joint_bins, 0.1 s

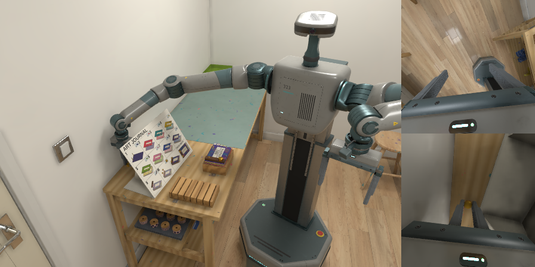R joints 75 62 -95 50 -84 71 -32, 604 -702 56, 0 0 -100, -34 94 0, 24. L joints 141 53 -134 124 113 -75 56, 473 310 349, 0 0 -100, 0 -100 0, 128. Torso joints 770. Base. Camera 1254 397 1013, -63 -55 -55, -64 77 -4

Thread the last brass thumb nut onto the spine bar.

136 131 129 133 125 136 130 32 128 128 128 128 128 128 128 255 128 128 128 128
